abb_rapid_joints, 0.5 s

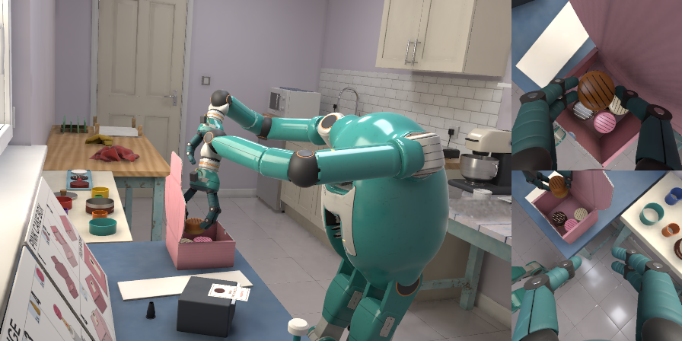R joints 51 73 -19 106 93 -80 79, 500 -272 238, 35 42 -84, 77 -64 0, 44, tips 0 -31 146, 12 30 147, -12 30 147. L joints 89 14 -60 61 -126 101 12, 576 6 121, 25 25 -93, 69 -72 0, 51, tips 0 34 146, 12 -34 147, -12 -34 146. Torso joints 480. Base. Camera 894 1283 560, -35 -91 -21, -94 34 9
T_ROB_R: MoveAbsJ [51.3,73.4,-19.4,106.2,93.4,-79.9,79.3], vmax, fine, tool0;
T_ROB_R: g_MoveTo 43.5;
T_ROB_R: Set_thumb [0.0,-31.1,145.7];
T_ROB_R: Set_index [11.5,29.6,146.5];
T_ROB_R: Set_middle [-11.5,29.6,146.5];
T_ROB_L: MoveAbsJ [88.8,14.3,-60.1,60.7,-126.3,100.9,11.6], vmax, fine, tool0;
T_ROB_L: g_MoveTo 51.1;
T_ROB_L: Set_thumb [0.0,34.4,145.6];
T_ROB_L: Set_index [11.5,-33.6,146.5];
T_ROB_L: Set_middle [-11.5,-34.0,146.5];
Set_torso [480.0];
Set_base [0.0,0.0,0.0];

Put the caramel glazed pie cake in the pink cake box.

T_ROB_R: MoveAbsJ [51.2,73.4,-19.4,106.1,93.5,-79.9,79.2], vmax, fine, tool0;
T_ROB_R: g_MoveTo 43.7;
T_ROB_R: Set_thumb [0.0,-31.4,145.8];
T_ROB_R: Set_index [11.5,29.5,146.8];
T_ROB_R: Set_middle [-11.5,29.5,146.8];
T_ROB_L: MoveAbsJ [90.0,11.7,-60.2,55.6,-126.5,100.3,12.6], vmax, fine, tool0;
T_ROB_L: g_MoveTo 48.8;
T_ROB_L: Set_thumb [0.0,33.1,145.5];
T_ROB_L: Set_index [11.5,-32.0,146.2];
T_ROB_L: Set_middle [-11.5,-32.9,146.4];
Set_base [0.0,-0.2,0.0];
